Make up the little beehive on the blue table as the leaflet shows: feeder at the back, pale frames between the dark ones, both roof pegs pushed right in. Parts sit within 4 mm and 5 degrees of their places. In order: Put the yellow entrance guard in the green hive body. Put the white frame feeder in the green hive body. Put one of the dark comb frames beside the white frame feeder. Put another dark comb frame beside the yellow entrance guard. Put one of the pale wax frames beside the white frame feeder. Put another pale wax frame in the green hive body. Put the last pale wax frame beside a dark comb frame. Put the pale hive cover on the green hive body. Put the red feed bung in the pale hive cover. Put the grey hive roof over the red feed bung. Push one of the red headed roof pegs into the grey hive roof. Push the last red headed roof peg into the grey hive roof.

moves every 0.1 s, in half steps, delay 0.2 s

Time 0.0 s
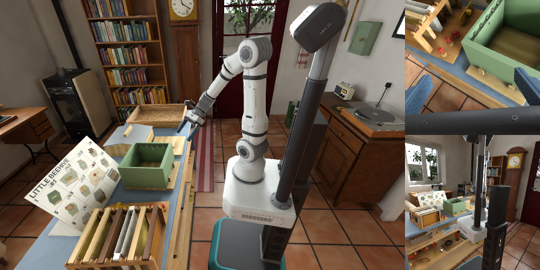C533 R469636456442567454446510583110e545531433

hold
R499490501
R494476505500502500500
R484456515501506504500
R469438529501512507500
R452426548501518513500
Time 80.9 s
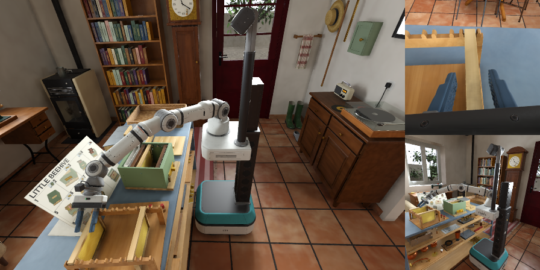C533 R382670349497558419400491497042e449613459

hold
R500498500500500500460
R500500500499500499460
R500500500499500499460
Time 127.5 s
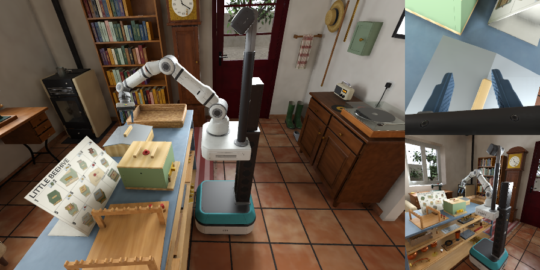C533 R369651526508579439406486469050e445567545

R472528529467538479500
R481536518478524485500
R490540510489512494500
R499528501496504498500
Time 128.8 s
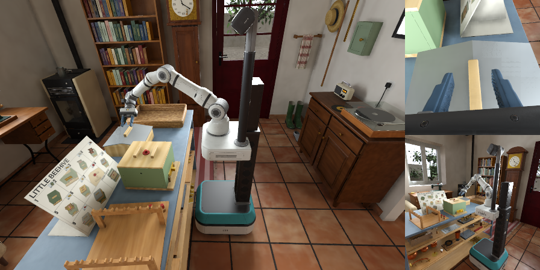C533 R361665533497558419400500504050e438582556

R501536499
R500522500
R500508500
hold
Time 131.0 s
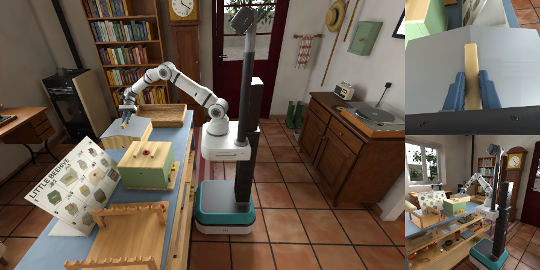C533 R363648530497559419400500504018e444571552

R546376438
R552382429
R558392421500500500500
R562398414
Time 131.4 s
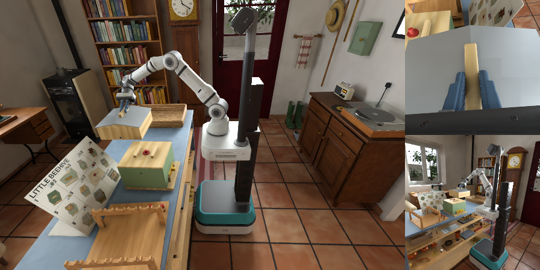C533 R372624518496558419400500505018e458555544

R568408409
R571414403
R575426399499500501500
R577436395
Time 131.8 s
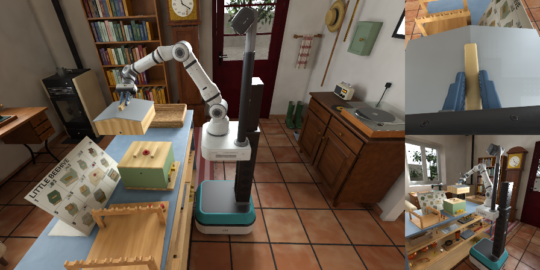C533 R384606500495559419400500506018e474542534

R581452391
R581468388500500500500
R581494388
R578520391499500499500
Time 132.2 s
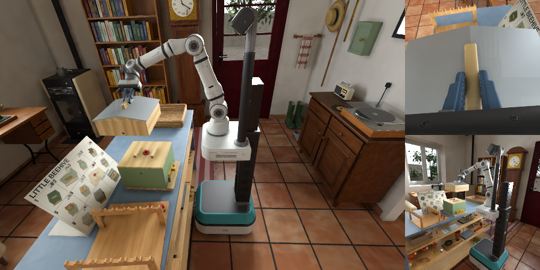C533 R402596475494559419400499507018e492535527

R568560406
R553592428
R534614457
R516614479
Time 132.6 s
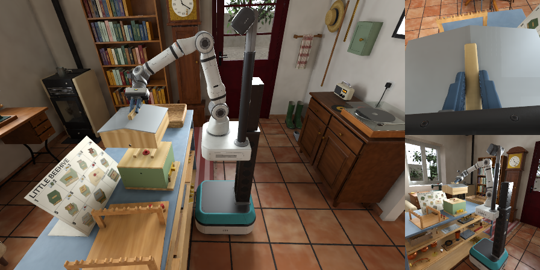C533 R414607458494558419400499507018e500533523

R506594495
R501566501
R500532503
hold
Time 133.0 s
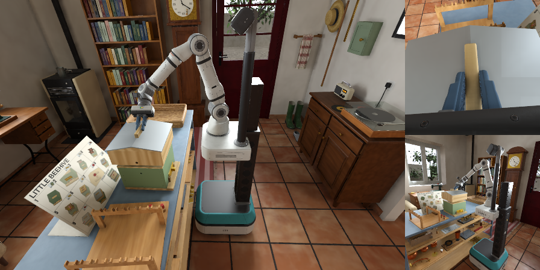C533 R416627455495559419400500507018e491535520

hold
R501496501499502501500
hold
hold
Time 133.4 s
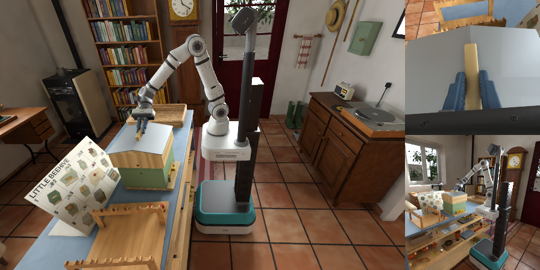C533 R416628455494559419400500507018e490536520

hold
R500498503
R501502504497498500500
R501506504
R500508503
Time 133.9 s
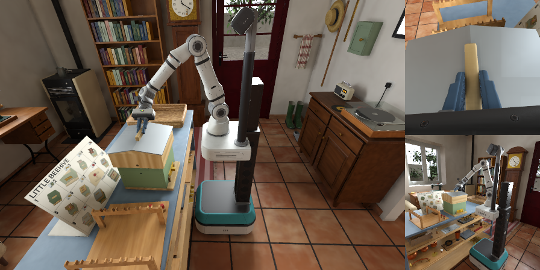C533 R416628456494558419400500507018e490536520

R501508501
R501508501
R501508501
R501508501
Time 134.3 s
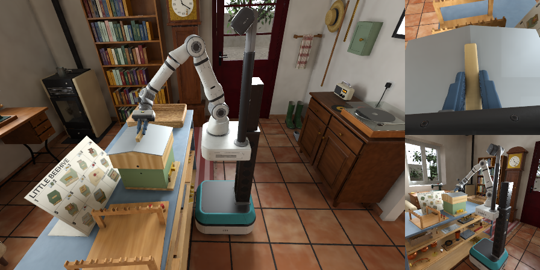C533 R416631456495558419400500507018e488537520

R501508501
R501508501
R501508501
R501508501
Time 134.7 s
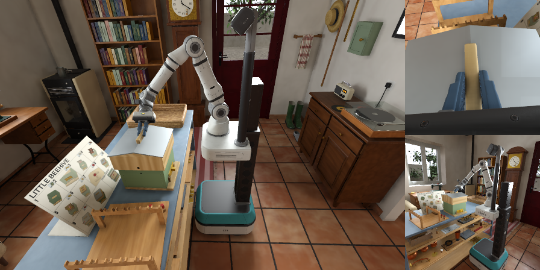C533 R416633456495558419400500507018e486537519

R501508501
R501508501
R501508501
R501508501
